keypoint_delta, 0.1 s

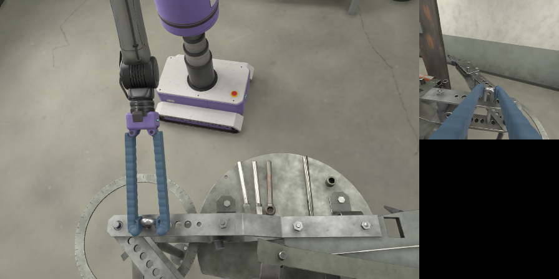R -248 854 142, -1 49 -87, -100 -1 0, 45. Camera 1894, -9 90 42, 100 10 0

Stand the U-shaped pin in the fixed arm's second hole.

R499504501491500500511500500
